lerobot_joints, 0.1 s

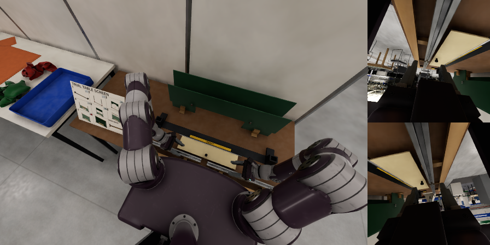R joints 34 46 63 76 62 43 -8, 277 -171 849, 1 72 -69, -100 1 0, 56. L joints 30 79 5 118 -98 -39 150, 274 151 849, -1 -73 -68, 100 -1 0, 56. Torso joints 830. Base. Camera 5 24 1690, 47 18 -86, 35 -93 0
{"right_j1.pos": 33.8, "right_j2.pos": 46.4, "right_j3.pos": 63.4, "right_j4.pos": 76.4, "right_j5.pos": 62.2, "right_j6.pos": 43.1, "right_j7.pos": -7.9, "right_grip.pos": 60, "left_j1.pos": 30.4, "left_j2.pos": 78.9, "left_j3.pos": 5.0, "left_j4.pos": 118.1, "left_j5.pos": -98.4, "left_j6.pos": -39.4, "left_j7.pos": 149.5, "left_grip.pos": 60, "t1.pos": 830.2, "forward.pos": 0.0, "left.pos": 0.0, "turn_left.pos": 0.0}

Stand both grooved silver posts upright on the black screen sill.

{"right_j1.pos": 36.7, "right_j2.pos": 50.8, "right_j3.pos": 61.5, "right_j4.pos": 73.3, "right_j5.pos": 58.7, "right_j6.pos": 43.0, "right_j7.pos": -7.0, "right_grip.pos": 60, "left_j1.pos": 32.9, "left_j2.pos": 81.6, "left_j3.pos": 3.9, "left_j4.pos": 114.9, "left_j5.pos": -102.7, "left_j6.pos": -38.1, "left_j7.pos": 152.4, "left_grip.pos": 60, "t1.pos": 830.0, "forward.pos": 0.1, "left.pos": 0.1, "turn_left.pos": 0.0}
